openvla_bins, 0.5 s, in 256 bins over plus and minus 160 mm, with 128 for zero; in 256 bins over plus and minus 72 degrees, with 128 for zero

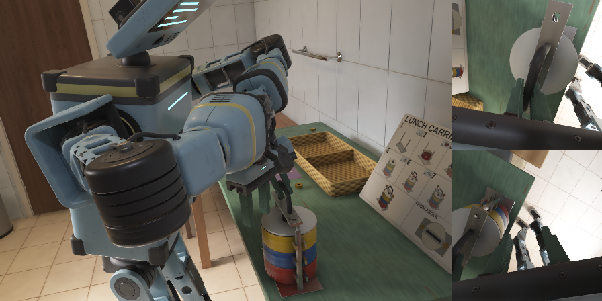R 63 127 729, 10 93 36, -63 34 -70, 45. L 139 95 859, 42 83 37, -90 44 3, 11. Base. Camera 1482, -11 -93 -36

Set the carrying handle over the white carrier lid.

128 128 128 128 128 128 105 126 131 130 128 128 128 0 128 128 128
